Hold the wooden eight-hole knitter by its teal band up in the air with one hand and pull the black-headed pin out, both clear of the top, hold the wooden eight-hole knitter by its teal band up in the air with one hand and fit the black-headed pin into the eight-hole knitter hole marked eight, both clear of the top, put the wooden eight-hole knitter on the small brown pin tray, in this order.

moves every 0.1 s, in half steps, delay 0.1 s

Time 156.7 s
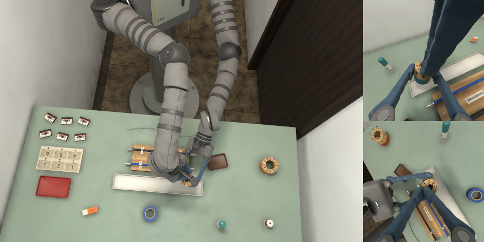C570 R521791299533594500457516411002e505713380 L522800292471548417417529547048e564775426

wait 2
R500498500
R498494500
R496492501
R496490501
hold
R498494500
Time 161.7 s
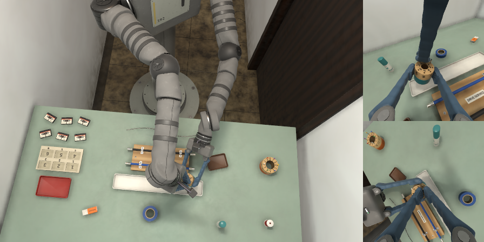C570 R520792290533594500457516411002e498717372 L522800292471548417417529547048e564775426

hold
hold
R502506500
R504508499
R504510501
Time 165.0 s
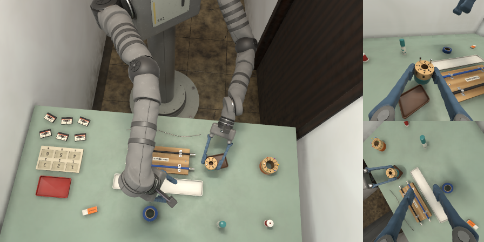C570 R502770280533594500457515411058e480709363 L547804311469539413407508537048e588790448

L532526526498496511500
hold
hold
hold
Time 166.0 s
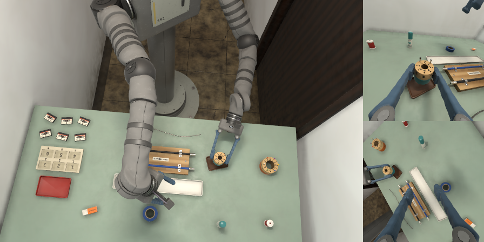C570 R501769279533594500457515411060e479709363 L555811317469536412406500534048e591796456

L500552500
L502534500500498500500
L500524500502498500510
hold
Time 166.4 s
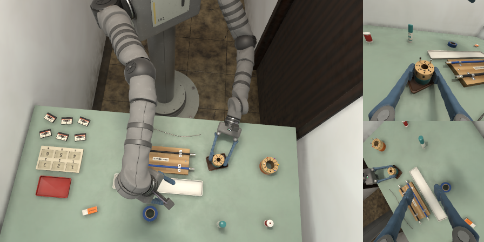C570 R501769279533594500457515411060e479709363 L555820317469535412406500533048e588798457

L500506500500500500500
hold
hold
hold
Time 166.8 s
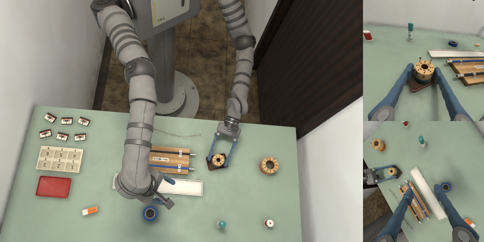C570 R501769279533594500457515411060e479709363 L554821317469536412406500533058e588798457

hold
L505488511
L507472523500500500522
L516454544
L521438561
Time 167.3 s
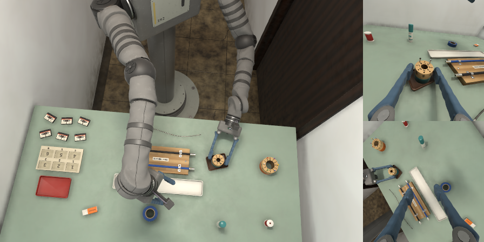C570 R501769279533594500457515411060e479709363 L555818319469536412406500533058e589798458

L526426574
L527416578500500500540
L527412576500502500526
L524412571
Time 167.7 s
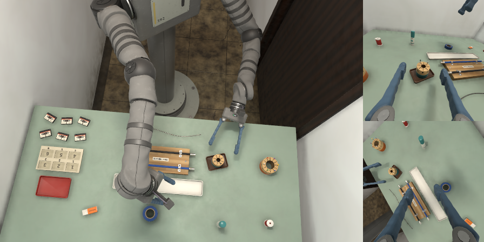C570 R501769279533594500457516411060e479709363 L560806331470536412405500533100e597799467

L517436550
L508464527
hold
hold
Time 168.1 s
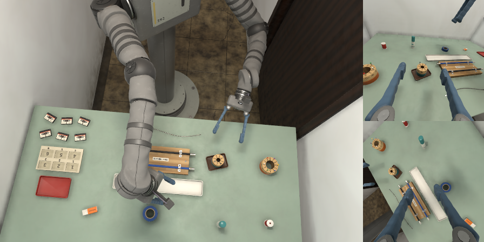C570 R501769279533594500457515411060e479709363 L562797338469536412406500533100e604796473

hold
hold
hold
hold
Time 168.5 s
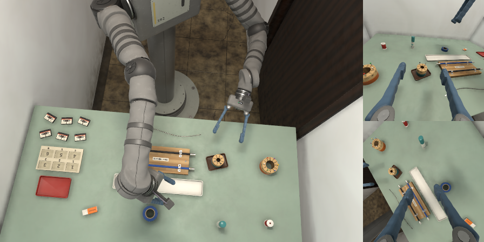C570 R501769279533594500457515411060e479709363 L562796338469536412406500534100e604796473

hold
hold
hold
hold
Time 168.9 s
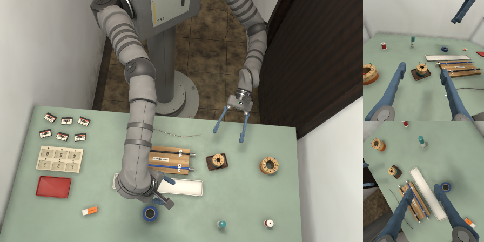C570 R501769279533594500457515411060e479709363 L562796338469536412406500534100e604796473

done
